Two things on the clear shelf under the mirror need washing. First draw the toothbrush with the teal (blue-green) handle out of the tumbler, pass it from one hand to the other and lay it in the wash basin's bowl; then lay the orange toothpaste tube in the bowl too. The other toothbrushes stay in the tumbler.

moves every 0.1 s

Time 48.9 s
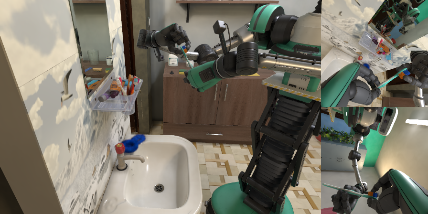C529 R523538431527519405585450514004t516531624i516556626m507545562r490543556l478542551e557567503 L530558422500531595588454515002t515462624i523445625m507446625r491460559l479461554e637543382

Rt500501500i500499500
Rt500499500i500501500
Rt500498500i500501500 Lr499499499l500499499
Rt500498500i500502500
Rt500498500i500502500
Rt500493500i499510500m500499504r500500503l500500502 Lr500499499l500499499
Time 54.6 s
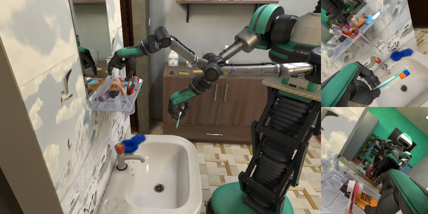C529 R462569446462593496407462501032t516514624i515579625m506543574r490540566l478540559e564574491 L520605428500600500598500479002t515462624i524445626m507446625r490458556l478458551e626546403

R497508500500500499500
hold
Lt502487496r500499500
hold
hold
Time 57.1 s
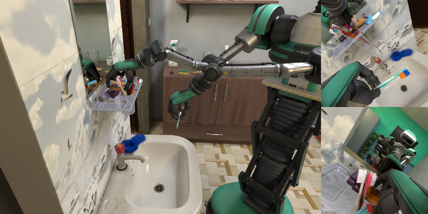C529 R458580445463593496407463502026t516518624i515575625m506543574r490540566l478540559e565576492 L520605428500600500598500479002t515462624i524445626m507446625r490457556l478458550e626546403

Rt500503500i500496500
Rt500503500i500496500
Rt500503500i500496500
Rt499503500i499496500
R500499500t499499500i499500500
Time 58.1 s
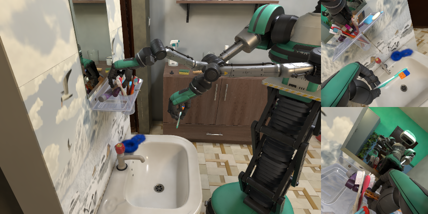C529 R458579445463593496407463502004t516532623i517559623m507543571r490540563l479540557e565575492 L520605428500600500598500479002t515462624i524445626m507446625r490457556l478458550e626546403

Rt500507498i500494499m500500497r500500497l500500498
Rt500507498i500493499m500500497r500500497l500500498
Rt501508498m500500497r500500497l500500498
Rt501508498i501492498m500500497l500501498
Rt501510498i501492498m500500497r500501498l500501498
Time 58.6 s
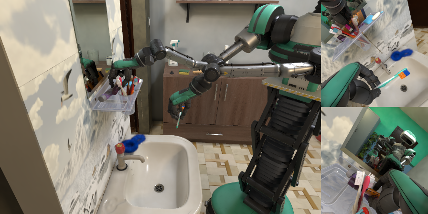C529 R458579445463593496407463501001t515534623i516557624m507544566r491540559l479540554e565575492 L520605428500600500598500479002t515462624i524445626m507446625r490457556l478458550e626546403

Ri501491497l500501498
R500498500m500501498r499501498
R499496500500501500500t501510497i502489496r499501499l500501499
R498493500500502500500m500501499l500501499
R498488500500503500500r500502499
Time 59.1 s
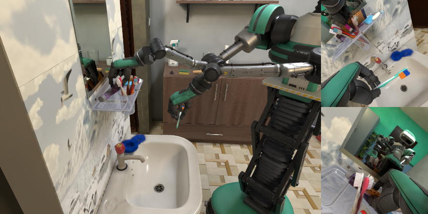C529 R457578445463593496407463503001t515535623i516557624m507545563r490541557l478542551e564574491 L520605428500600500598500479002t515462624i524445626m507446625r490457556l478458550e626546403

R498482500500503502500
R498476500500502503500
R499470500500502504500 Lt501487496i498508497m499506497
R500465501500501505500
R501465502500500506500
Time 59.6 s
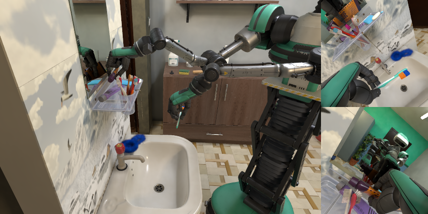C529 R456566445458591497409458506001t515535623i516557624m507545563r490543556l478542551e562570489 L520605428500600500598500479002t515462624i523445626m506446625r490457556l478458550e626546403

R501466503500500506500
R501472503500500504500
R501479502500500503500
R501488502
R501495501
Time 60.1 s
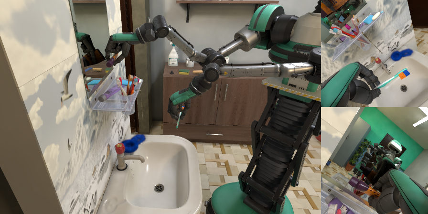C529 R456553447452588497412452506001t515535623i516557624m507545563r490543556l478542551e561567489 L520605428500600500598500479002t515462624i523445626m506446625r490457556l478458550e626546403

hold
hold
R504499503t502511497
R510497508
R518496514
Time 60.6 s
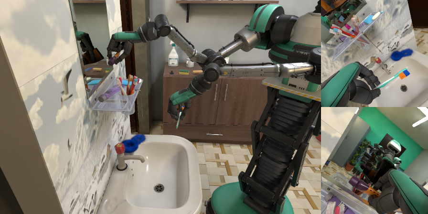C529 R459552449452587497413452506001t516535623i516557624m507545563r490543556l478542551e562569490 L520605428500600500598500479002t515462624i523445626m506446625r490457556l478458550e626546403

R526495519 L501499501
R534496520e509522518
R540497519e510522518
R543501515501501497500
R544505512502501494500
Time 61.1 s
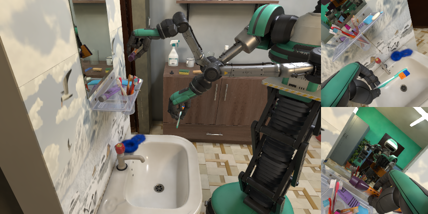C529 R477552458453588498412453506001t516535623i516557624m507545563r490543556l478542551e567580498 L520605428500600500598500479002t515462624i523445626m506446625r490457556l478458550e626546403

R543509509502501489500
R540512508503502485500
R536517508503502484500
R531523507503502485500
R525528506502502487500
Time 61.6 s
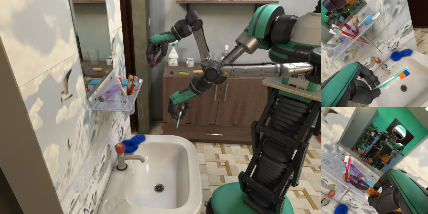C529 R496561462473596502404473507001t516535623i516557624m507545563r490543556l478542551e571585498 L520605428500600500598500479002t515462624i523445626m506446625r490457556l478458550e626546403

R519529505502501489500
R512523504502501492500 Lt500487495
R507515503
R504508501
R502503500500500499500
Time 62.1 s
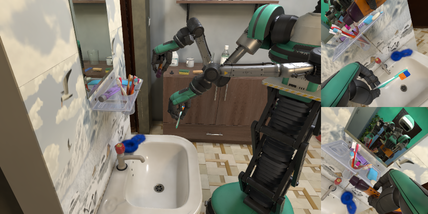C529 R501570463482598504402482508001t516535623i516557624m507545563r490543556l478542551e575589499 L520605428500600500598500479002t514462624i523446626m506446625r490457556l478458550e626546403

hold
R500499500
hold
Re494497511
Re485491527
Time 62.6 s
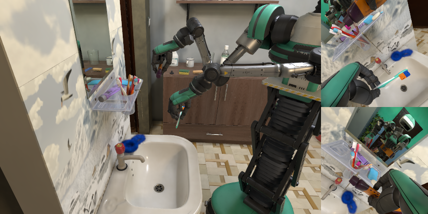C529 R501570463483598505402482508001t516535623i516557624m507545563r490543556l478542551e575589500 L520605428500600500598500479002t514462624i523446626m506446625r490457556l478458550e626546403

Re480486538
R500500502e479481539
Re480478538
Re481474536
R500499500e483471534
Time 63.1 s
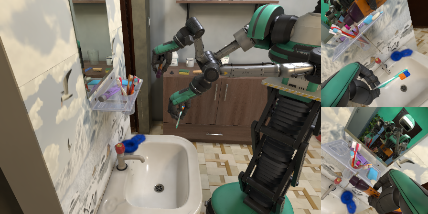C529 R501570463482598505402482508001t516535623i516557624m507545563r490543556l478542551e565579519 L520605428500600500598500479002t514462624i523446626m506446625r490457556l478458550e626546403

Re485469532
Re486467529
R500500501e488466527
Re490466523
Re492466520
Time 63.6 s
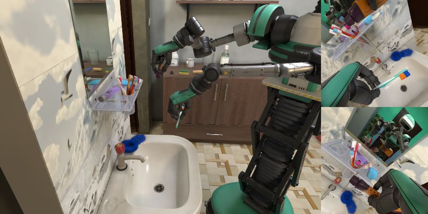C529 R501570463482598505402482507001t516535623i516557624m507545563r490543556l478542551e558563533 L520605428500600500598500479002t514462624i523446626m506446625r490457556l478458550e626546403

Re494469516
R500499501
hold
hold
hold
L500500500
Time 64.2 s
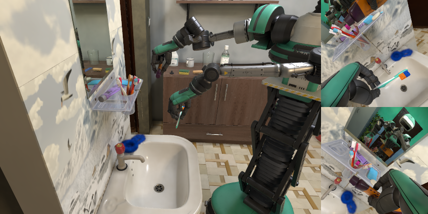C529 R501570463483598505402482507001t516535623i516557624m507545563r490543556l478542551e557555537 L520605428500600500598500479002t514462624i523446626m506446625r490457556l478458550e626546403

R501502500e500504499 L500503500e500506500
R501506500e500510498 L500506500e501513500
R501511500e500517497 L501511499e501519499
R500514499e500520497 L500513499e501521499
R500517500e500523497 L500517499e500525499
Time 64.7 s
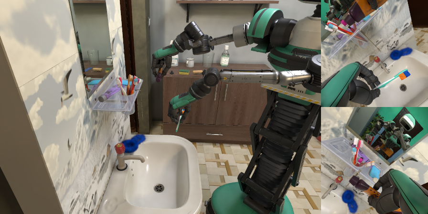C529 R501575463483598505402482507001t516535623i516557624m507545563r490543556l478542551e557560537 L521610428500600500598500479002t514462624i523446626m506446625r490457556l478458550e626552403

R500521500e500526498 L500521500e500528499
R500524500e500528498 L500524500e500530499
R500526500e500528498 L500525500e500530499
R500523500e499527498 L500523500e500528498
R500521500e499525498 L500522500t502487496e499527497
